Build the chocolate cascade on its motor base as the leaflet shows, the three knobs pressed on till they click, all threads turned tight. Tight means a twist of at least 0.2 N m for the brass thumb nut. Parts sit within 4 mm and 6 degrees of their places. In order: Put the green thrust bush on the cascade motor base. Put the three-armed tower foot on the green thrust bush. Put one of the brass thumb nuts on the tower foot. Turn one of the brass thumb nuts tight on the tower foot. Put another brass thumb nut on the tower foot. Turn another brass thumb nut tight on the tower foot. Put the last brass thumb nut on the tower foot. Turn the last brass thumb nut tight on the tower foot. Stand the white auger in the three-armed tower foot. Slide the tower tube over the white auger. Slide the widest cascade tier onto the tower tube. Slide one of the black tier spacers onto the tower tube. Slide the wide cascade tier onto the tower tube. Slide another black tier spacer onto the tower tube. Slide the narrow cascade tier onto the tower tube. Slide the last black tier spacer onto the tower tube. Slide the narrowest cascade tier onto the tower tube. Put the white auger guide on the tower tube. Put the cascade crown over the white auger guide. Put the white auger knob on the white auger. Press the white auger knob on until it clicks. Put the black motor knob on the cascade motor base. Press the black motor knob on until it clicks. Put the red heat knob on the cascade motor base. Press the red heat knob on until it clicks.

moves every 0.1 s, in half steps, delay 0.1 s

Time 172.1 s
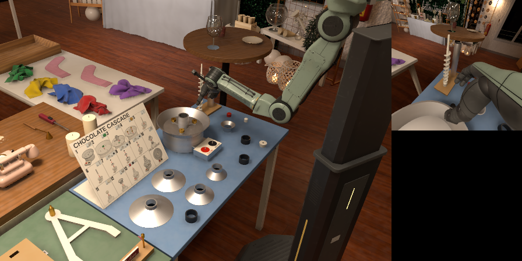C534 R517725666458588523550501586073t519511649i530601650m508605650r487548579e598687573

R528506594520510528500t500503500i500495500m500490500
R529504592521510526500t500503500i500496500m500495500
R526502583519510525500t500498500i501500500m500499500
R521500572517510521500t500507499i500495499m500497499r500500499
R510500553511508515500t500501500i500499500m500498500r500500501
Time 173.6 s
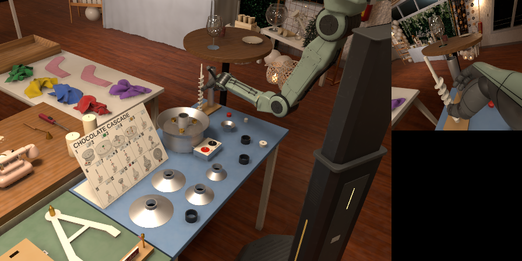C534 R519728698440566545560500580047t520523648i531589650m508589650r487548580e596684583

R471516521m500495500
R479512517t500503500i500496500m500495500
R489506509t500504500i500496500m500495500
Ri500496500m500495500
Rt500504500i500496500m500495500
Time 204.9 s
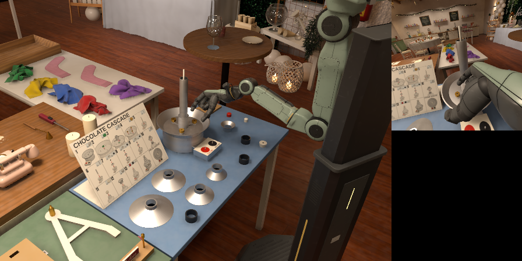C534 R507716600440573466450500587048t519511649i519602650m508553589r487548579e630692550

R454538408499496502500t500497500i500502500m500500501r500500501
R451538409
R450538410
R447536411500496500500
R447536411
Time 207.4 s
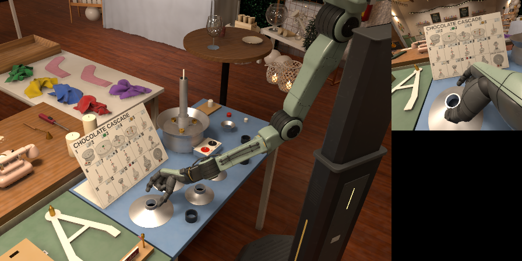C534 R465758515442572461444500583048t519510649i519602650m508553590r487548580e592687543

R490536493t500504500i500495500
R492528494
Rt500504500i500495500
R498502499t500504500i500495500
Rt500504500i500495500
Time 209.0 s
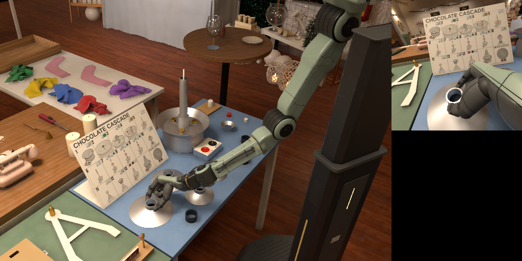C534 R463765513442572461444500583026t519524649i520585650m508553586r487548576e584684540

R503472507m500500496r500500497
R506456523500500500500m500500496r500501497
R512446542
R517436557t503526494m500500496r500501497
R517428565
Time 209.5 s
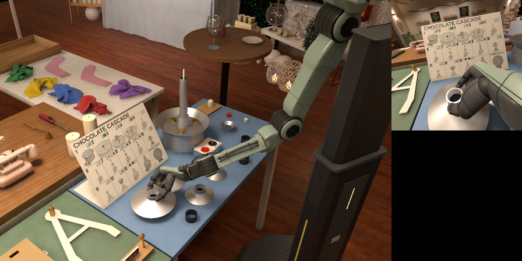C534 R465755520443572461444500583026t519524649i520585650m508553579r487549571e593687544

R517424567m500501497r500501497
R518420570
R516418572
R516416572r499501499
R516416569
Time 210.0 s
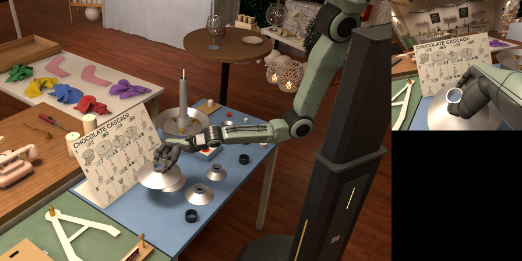C534 R470734539443572461444501583026t519524649i520585650m508554576r487551568e606691552

R514416568
R513414569
R511412568500502500500
R508410566
R508410563
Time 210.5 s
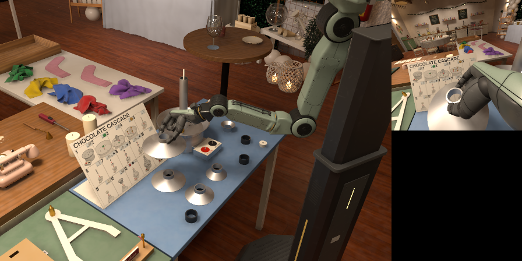C534 R474710558443572461444501583026t519524649i520585650m508554576r486551567e611691555

R508410566
R508410566
R507410565
R505410567
R508412571
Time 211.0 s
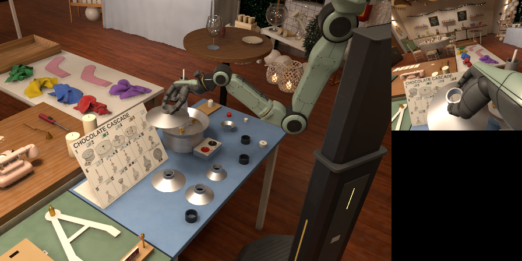C534 R477686575442572461444501583026t519524649i520585650m508554576r486551567e604690558

R508414573
R510420577
R514424582
R520434588
R523446593
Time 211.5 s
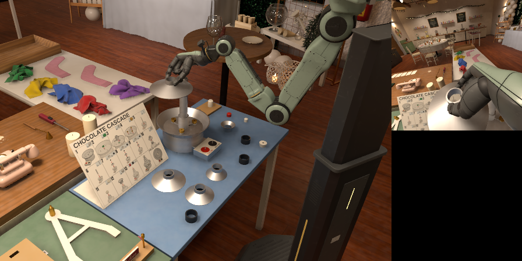C534 R481662599442572461445501583026t519524649i520585650m508554576r486551567e588685571

R527462598
R529472602
R532484602
R534496599
R529506582
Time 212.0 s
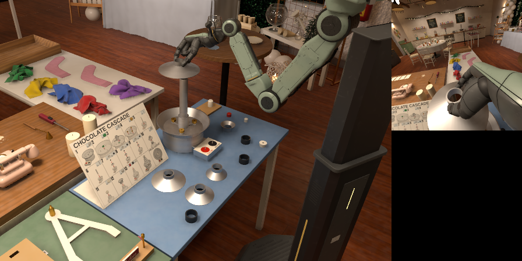C534 R489656626443572461444501583026t519524649i520585650m508554576r486551567e586680586

R523512562502502501500
R514526533
R505542511
R501554498
R501560498
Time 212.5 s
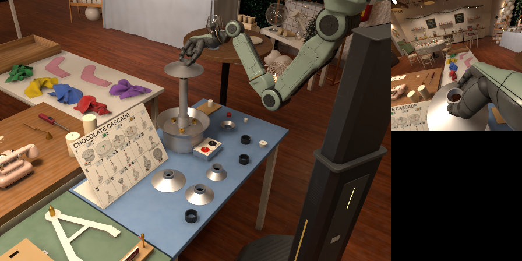C534 R492664635442572462445500583026t519524649i520585650m508554576r486551567e590681588

R500554500
R502542501
R503526499
hold
hold
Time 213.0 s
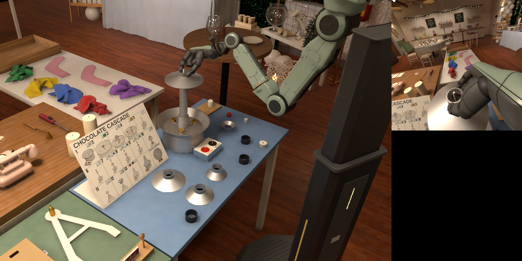C534 R492676635442572462445500583026t519524649i520585650m508554576r486551567e595685582

hold
hold
R500502500
R499508502
R499510502498500499500
R500510500
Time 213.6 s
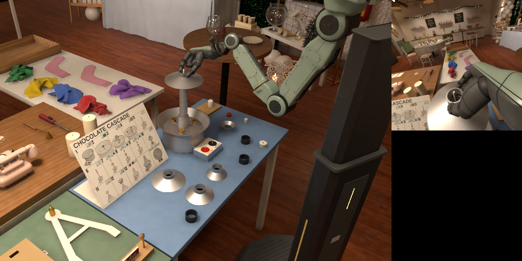C534 R492677635442572462445500583026t519524649i520585650m508554576r486551567e596685582

R500508500
R502508501
R503508499
R501508498
R500504500
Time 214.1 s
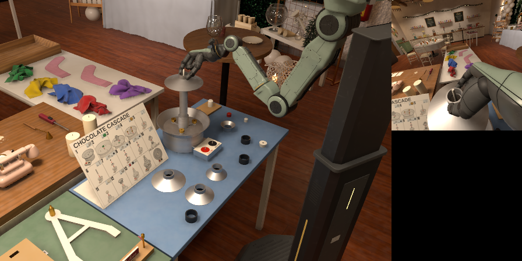C534 R492680635442572461445501584026t519524649i520585650m508554576r486551567e596685581

hold
hold
R502516501
R500538500
R501556498
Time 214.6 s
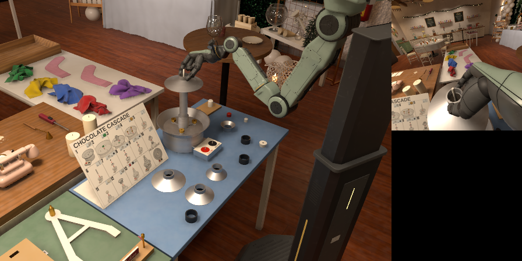C534 R492682635442572461445501584026t519524649i520585650m508554576r486551567e597685581

R501564498
R502568501
R502568501502500501500
R502568501
R500568500
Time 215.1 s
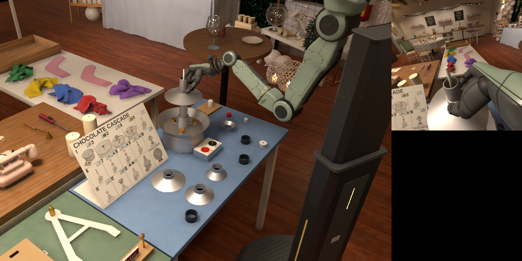C534 R492701635443572461444500583026t519524649i520585650m508554576r486551567e602688575

R500570500
R502570501
R502568501
R503564499
R501554498
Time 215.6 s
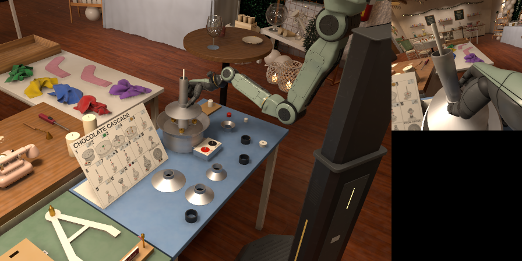C534 R492719636442572461444500583026t519524649i520585650m508554576r486551567e604689573

R500540500
R502526501
R502516501
hold
hold
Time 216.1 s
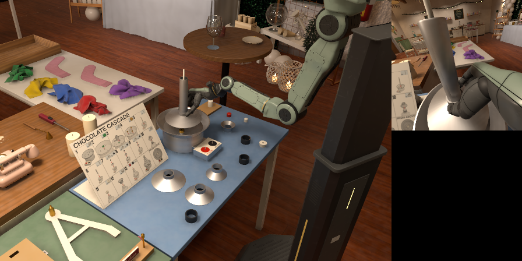C534 R492729636442572462445500583026t519524649i520585650m508554576r486551567e605689573

R501500498t503520496i503480495
Rt501507499i501493499
R500500500t500499500i500501500
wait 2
Rt500499500i500501500
Rt500498500i500502500
Rt500494500i500508500m500499504r500499504
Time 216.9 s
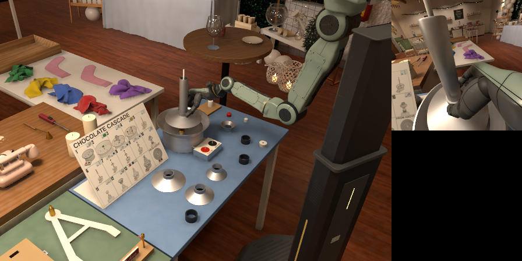C534 R492729636442572462445500583031t519521649i519588650m508554576r486551567e605689573

Rt500492500i500510500m500498508r500499506
Rt500491500i500511500m500498509r501499506
Rt500491500i500510500m500500508r501499507
Ri500507500m500501505r500499506
Rm500501504r500499505
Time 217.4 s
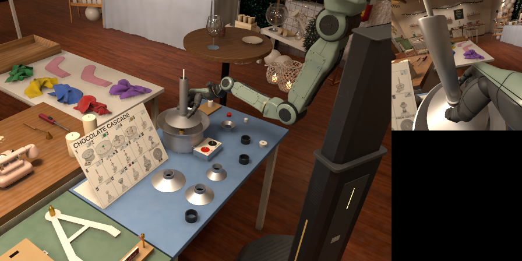C534 R492730636442572462445500583050t519508649i519603650m508552587r487549577e605689573

hold
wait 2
R502498501
R508490506
R516482508
R519476511
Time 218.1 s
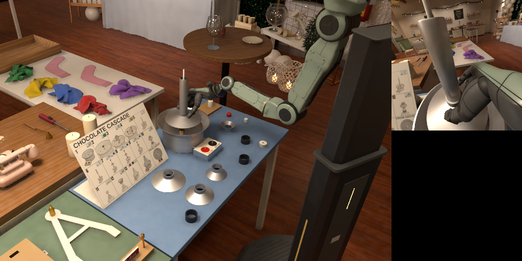C534 R492729636442572462445500583052t519507649i519604650m508552590r487549579e605689573

R518476512
R520478514
R525484510
R540498505
R558514501
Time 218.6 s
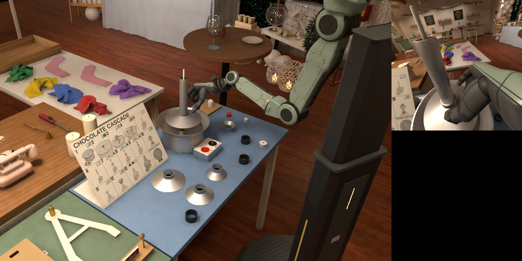C534 R499723639442572462445500583052t519507649i519604650m508552590r487549579e608690572

R577524497502500501500
R590530496
R595534495
R597534496
R597536496
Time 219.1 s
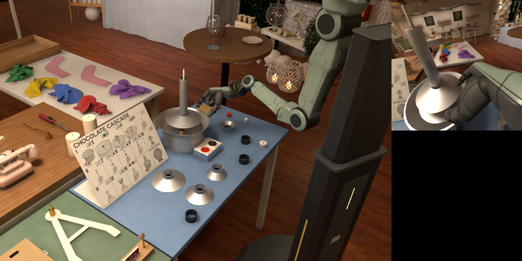C534 R522730639442572463445499584052t519507649i519604650m508552590r487549579e619692561

R596538498
R595540499
R595544499
R594548501
R591550504
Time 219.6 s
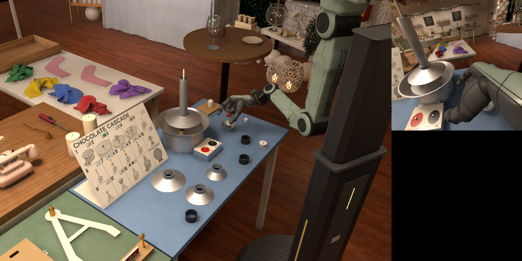C534 R549741638441572463445499584052t519507649i519604650m508552590r487549579e623692553

R590550506
R588550506
R580548506
R572544505
R549536502
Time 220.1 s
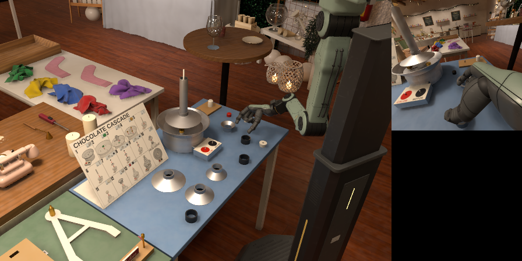C534 R572754639441572463445498584052t519507649i519604650m508552590r487549579e622692556

R526526501
R511514502
hold
hold
R500500500498500499500
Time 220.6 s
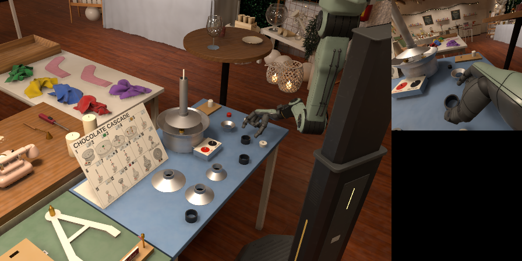C534 R578759640442572462445499583052t519507649i519604650m508552590r487549579e622692558

hold
hold
hold
hold
R495514497t500504500i500497500
R492528494t500505500i500496500
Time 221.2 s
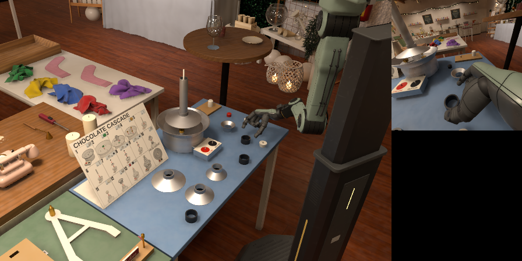C534 R577760639442572462445500584051t519508649i519604650m508552590r487549579e622692558

R488538492500498500500t500505500i500496500
R486540493t500504500i500496500
R487536494t500504500i500495500
R492526494t500504500i500495500
R496512495t500504500i500495500
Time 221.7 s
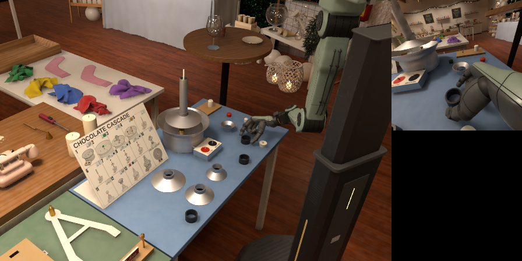C534 R574769638442572461444500583040t519515649i519596650m508552590r487549579e622692561

R499504497t500504500i500495500
R500500500t500504500i500495500
Rt500504500i500495500
Rt500504500i500494500
Rt500504500i500494500
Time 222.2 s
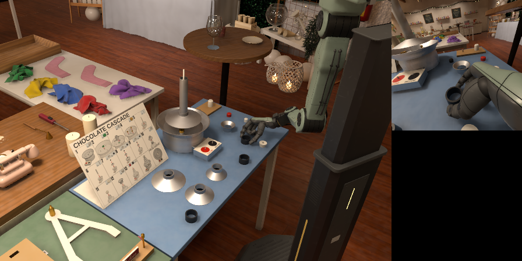C534 R574770637442572461444500583031t519520649i520590650m508552590r487549579e622692560

Rt500504500i500494500
Rt500502499i500497499
Rt501508498i501492498m500500498r500500498
Rt502514498i502486497m500499496r500500496
Rt502516498i502485497
Rt501516498m500500496r500500497
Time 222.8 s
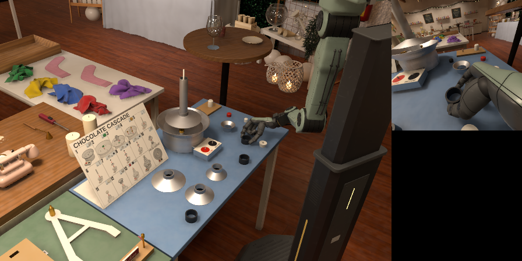C534 R574770637442572461444500583027t519523648i520585650m508552587r487549577e622692560

R500498500i502485497m500500496r500500497
R497486501m500500496r500500497
R493474500m500500496r500501497
R478460500m500500496r500501497
R464446500
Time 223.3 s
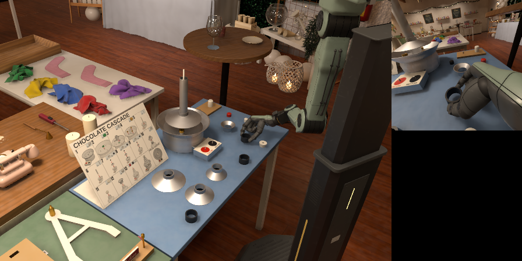C534 R572764637442572462444500583026t519523649i520585650m508552580r487550571e622692558

R451432498m500501497r500501497
R441420498
R438414499
R438412499m500501499r500501498
R441412498
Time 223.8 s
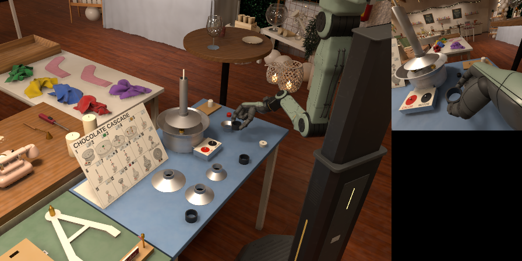C534 R558745637443573462444500583027t519523649i520585650m508553577r487551568e622692552

R441412498
R441412498
R442410497
R443408498
R443408498
